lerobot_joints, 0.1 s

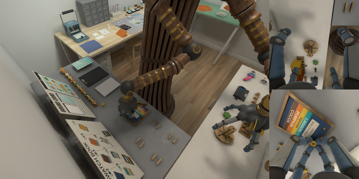R joints -59 60 121 114 -49 -78 -12, 487 -292 39, 0 0 -100, 56 -83 0, 19, tips 0 -21 178, 17 3 177, 3 17 178, -20 4 179. L joints 55 54 -82 102 56 -103 130, 661 284 213, 0 0 -100, 0 -100 0, 195, tips 0 110 179, 110 0 179, 0 -110 179, -110 0 179. Torso joints 504. Base. Camera 927 -275 859, -62 3 -78, 1 100 3
{"right_j1.pos": -58.9, "right_j2.pos": 59.7, "right_j3.pos": 121.4, "right_j4.pos": 113.5, "right_j5.pos": -48.7, "right_j6.pos": -77.9, "right_j7.pos": -11.9, "right_grip.pos": 10, "right_thumb_x.pos": 0.0, "right_thumb_y.pos": -20.8, "right_thumb_z.pos": 178.2, "right_index_x.pos": 17.0, "right_index_y.pos": 3.0, "right_index_z.pos": 177.1, "right_middle_x.pos": 3.3, "right_middle_y.pos": 17.5, "right_middle_z.pos": 177.9, "right_ring_x.pos": -20.5, "right_ring_y.pos": 3.8, "right_ring_z.pos": 178.8, "left_j1.pos": 55.3, "left_j2.pos": 54.4, "left_j3.pos": -82.1, "left_j4.pos": 102.1, "left_j5.pos": 55.8, "left_j6.pos": -103.3, "left_j7.pos": 130.1, "left_grip.pos": 100, "left_thumb_x.pos": 0.0, "left_thumb_y.pos": 109.8, "left_thumb_z.pos": 178.8, "left_index_x.pos": 109.8, "left_index_y.pos": 0.0, "left_index_z.pos": 178.8, "left_middle_x.pos": 0.0, "left_middle_y.pos": -109.8, "left_middle_z.pos": 178.8, "left_ring_x.pos": -109.8, "left_ring_y.pos": 0.0, "left_ring_z.pos": 178.8, "t1.pos": 504.3, "forward.pos": 0.0, "left.pos": 0.0, "turn_left.pos": 0.0}

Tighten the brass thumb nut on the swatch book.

{"right_j1.pos": -58.5, "right_j2.pos": 60.5, "right_j3.pos": 122.0, "right_j4.pos": 113.6, "right_j5.pos": -49.1, "right_j6.pos": -77.0, "right_j7.pos": -9.0, "right_grip.pos": 2, "right_thumb_x.pos": 0.0, "right_thumb_y.pos": -9.1, "right_thumb_z.pos": 172.3, "right_index_x.pos": 5.0, "right_index_y.pos": 4.0, "right_index_z.pos": 171.1, "right_middle_x.pos": -8.7, "right_middle_y.pos": 3.5, "right_middle_z.pos": 169.9, "right_ring_x.pos": -2.0, "right_ring_y.pos": -8.6, "right_ring_z.pos": 168.4, "left_j1.pos": 55.3, "left_j2.pos": 54.4, "left_j3.pos": -82.1, "left_j4.pos": 102.1, "left_j5.pos": 55.8, "left_j6.pos": -103.2, "left_j7.pos": 130.1, "left_grip.pos": 100, "left_thumb_x.pos": 0.0, "left_thumb_y.pos": 109.8, "left_thumb_z.pos": 178.8, "left_index_x.pos": 109.8, "left_index_y.pos": 0.0, "left_index_z.pos": 178.8, "left_middle_x.pos": 0.0, "left_middle_y.pos": -109.8, "left_middle_z.pos": 178.8, "left_ring_x.pos": -109.8, "left_ring_y.pos": 0.0, "left_ring_z.pos": 178.8, "t1.pos": 504.3, "forward.pos": -0.1, "left.pos": 0.1, "turn_left.pos": 0.0}
